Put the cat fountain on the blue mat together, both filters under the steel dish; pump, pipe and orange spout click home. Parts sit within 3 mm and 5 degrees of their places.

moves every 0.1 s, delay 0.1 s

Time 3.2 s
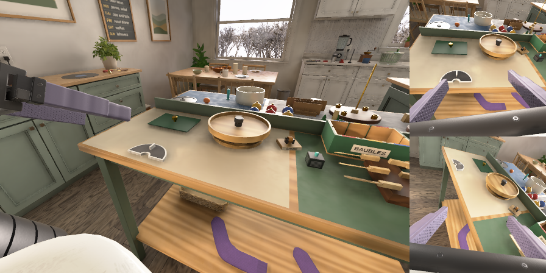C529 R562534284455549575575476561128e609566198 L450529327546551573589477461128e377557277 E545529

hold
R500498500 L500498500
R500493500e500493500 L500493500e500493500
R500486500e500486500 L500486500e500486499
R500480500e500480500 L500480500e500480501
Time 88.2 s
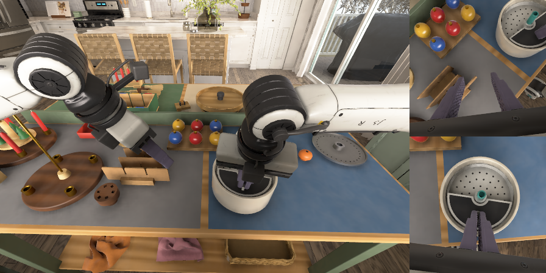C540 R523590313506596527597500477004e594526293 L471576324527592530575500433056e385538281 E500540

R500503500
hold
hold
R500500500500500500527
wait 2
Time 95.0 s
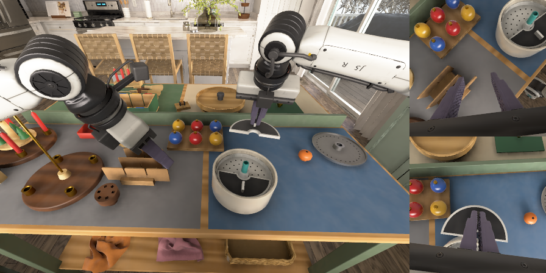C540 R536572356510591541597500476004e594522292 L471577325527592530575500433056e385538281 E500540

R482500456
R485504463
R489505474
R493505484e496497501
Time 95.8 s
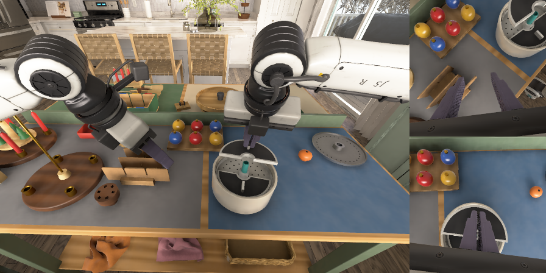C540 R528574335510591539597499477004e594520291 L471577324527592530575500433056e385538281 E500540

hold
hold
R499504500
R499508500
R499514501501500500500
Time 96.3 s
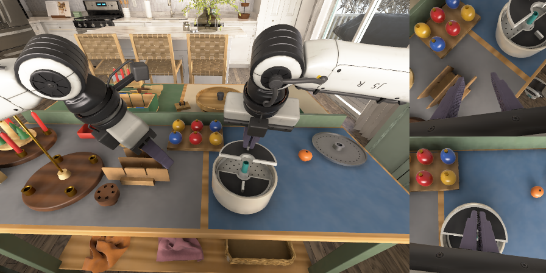C540 R528576335510591539597500477004e594520292 L471577325527592530575500433056e385538281 E500540

R500519501
R500521501
R500520500
R500518500
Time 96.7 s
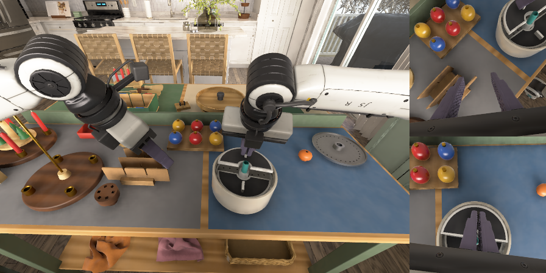C540 R528584336510591540597500477004e594524292 L471577324527592530575500433056e385538281 E500540

R500516500
R500512500
R500508500
hold
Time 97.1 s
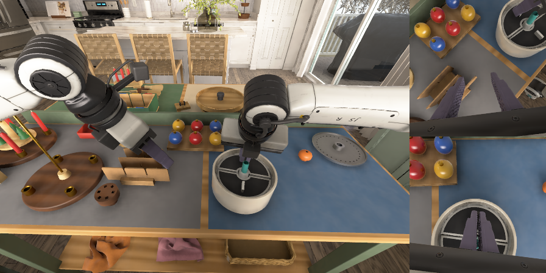C540 R528590336510591540597500477004e595528293 L471577324527592530575500433056e385538281 E500540

hold
R500501500500500500540
R500501500500500500540
R500501500500500500540
R500501500500500500540
R500500500501500500540
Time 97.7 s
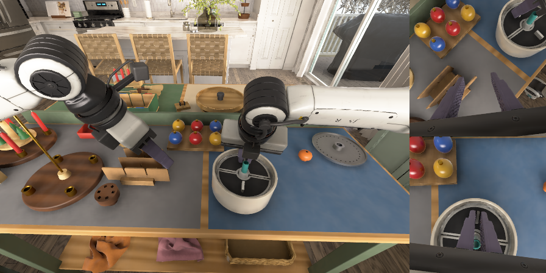C540 R528591336510591540597500477022e595528293 L471577325527592530575500433056e385538281 E500540

R500499500501500500524
hold
hold
hold
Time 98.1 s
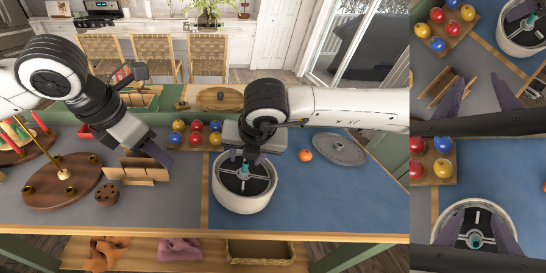C540 R528591336510591541597500477056e595528293 L471577325527592530575500433056e385538281 E500540

R500500500
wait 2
R500493500
R503486501
R517483505499501500500
R533483510499502500500
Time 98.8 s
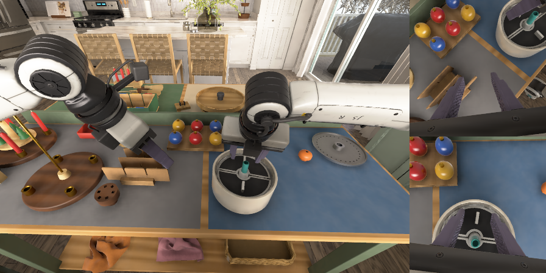C540 R528588336510591541597500477056e595527292 L471577325527592530575500433056e385538281 E500540

R543485514499502500500e529494480
R548490515499503500500e529496478
R549493515499503500500
R549494515499503500500
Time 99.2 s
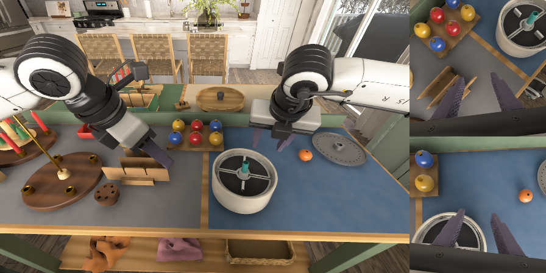C540 R546581341511591539596500474056e607524284 L471576324527592530575500433056e385538281 E500540

R550495516499503500500
R550497516499503500500
R550499516499503500500
R550500515499503500500
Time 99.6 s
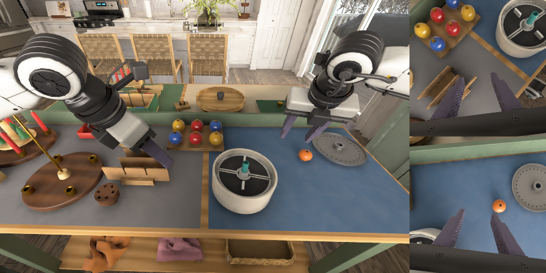C540 R568579348512592537595500470056e617526275 L471576325527591530575500433056e385538281 E500540

R550501515499503500500
R550503516499503500500e507501491
R549505516499503500500e505499493
R549507516499503500500
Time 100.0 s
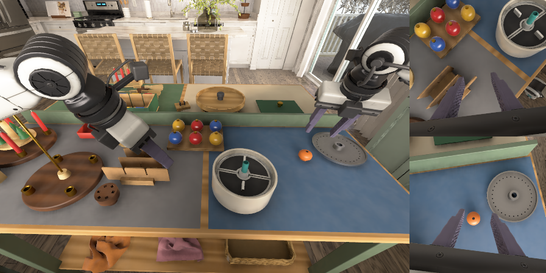C540 R591580355513593534594500465056e621528269 L471576325527591530575500433056e385538281 E500540

R549510515500503500500
R547515514500503500500
R539518512500503500500
R529520510
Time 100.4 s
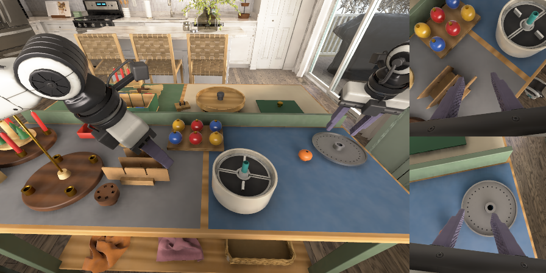C540 R612585362513594532592500461056e622530268 L471576325527591530575500433056e385538281 E500540

R518517506500501499500
R509511503
R503505501
hold
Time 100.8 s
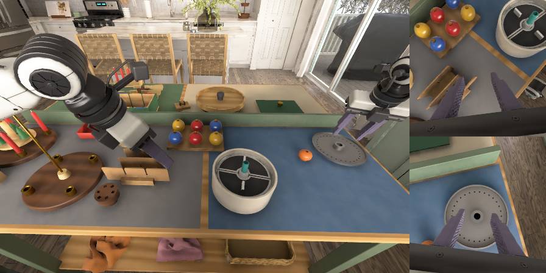C540 R621592365514594531591500459056e622532269 L471576324527592530575500433056e385538281 E500540

R500500500
hold
R500501500
R499504500
R499508500
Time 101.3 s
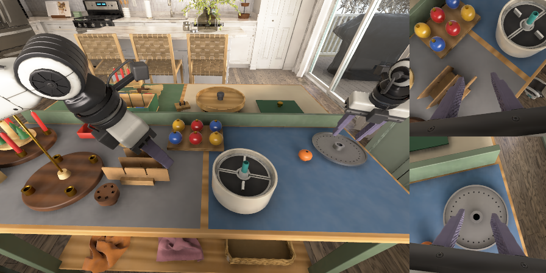C540 R622592365515594531591499459056e622533269 L471576325527592530575500433056e385538281 E500540

R500514500500500501500
R500520500
R500521501
R500519501
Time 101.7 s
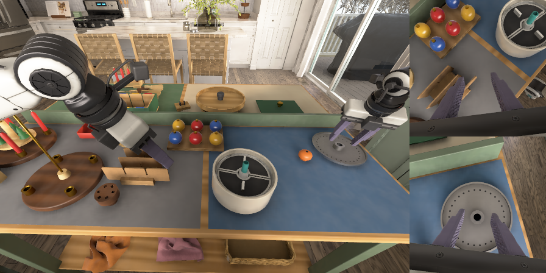C540 R621599365514594531591500459056e622535269 L471576325527592530575500433056e385538281 E500540

R500513500
R500508499
R500503500
hold
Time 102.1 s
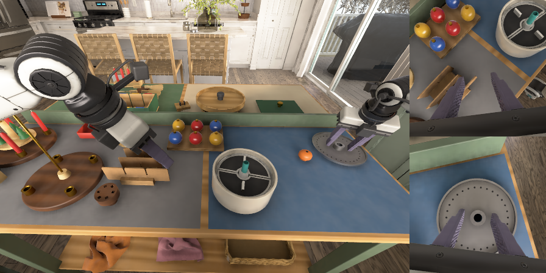C540 R622605365514594531591500459056e622537269 L471576325527592530575500433056e385538281 E500540

hold
R500500500500500500460
R500500500500500500460
R500500500500500500460
hold
R500500500500500500460
R499500500500500500469
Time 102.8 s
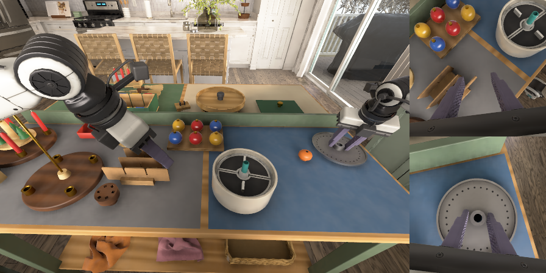C540 R622605365514594531591500459031e622537269 L471576325527592530575500433056e385538281 E500540

hold
hold
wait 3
R500493500
R498485499
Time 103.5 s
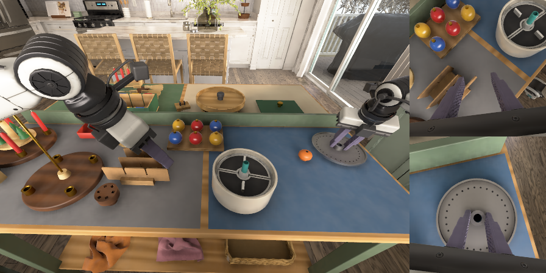C540 R621605365514594531591500459031e622537269 L471576324527592530575500433056e385538281 E500540

R488474495500497500500
R477467490500494500500
R469464487500492500500
R465465486499491500500
